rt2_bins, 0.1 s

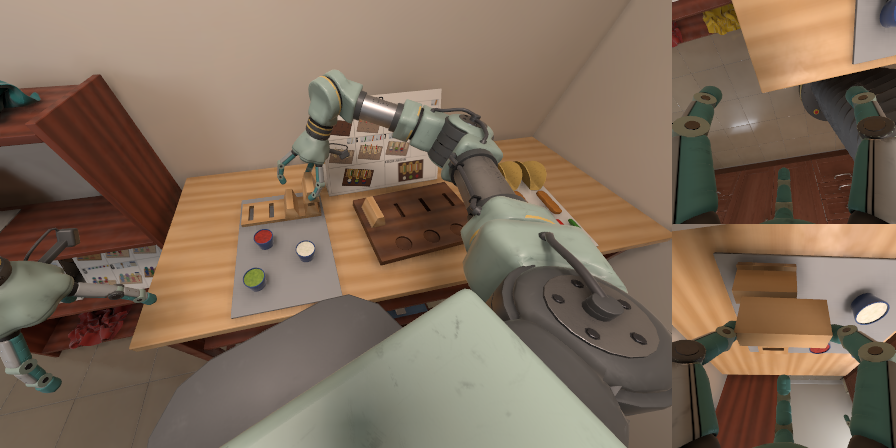R 571 -186 142, 11 36 -92, -71 68 19, 91, tips 0 -59 147, 47 31 147, -40 23 146. L 380 261 168, 0 0 -100, 0 -100 0, 142, tips 0 82 147, 71 -41 147, -71 -41 147. Base. Head -29 50. Camera 94 -37 554, 56 -31 -77, -48 -88 0

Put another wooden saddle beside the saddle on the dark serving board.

0 118 112 129 128 128 130 117 128 128 128 128 128 128 128 128 128 128 128 128 128 128 128 0 128 128 128 128 128 128 128 128 128 128 128 128 128 128
